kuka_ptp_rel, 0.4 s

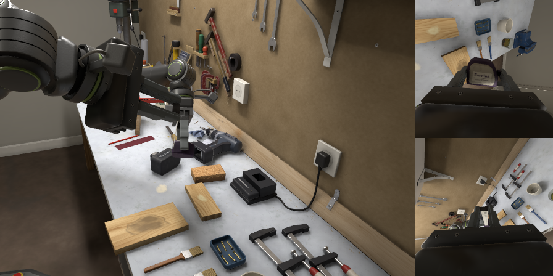R joints 72 14 45 61 -72 14, 811 -73 437, 48 74 -47, 19 -61 -77, 18. L joints 52 18 54 52 -86 34, 728 178 224, 27 -58 -77, 38 -67 64, 74. Torso joints 887. Camera 997 -476 608, -27 85 -45, 95 32 4

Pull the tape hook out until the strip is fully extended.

R: GRIP(0.0)
L: PTP_REL {A1 -0.14, A2 -0.07, A3 0.44, A4 -0.37, A5 -0.17, A6 6.14}
L: GRIP(70.5)
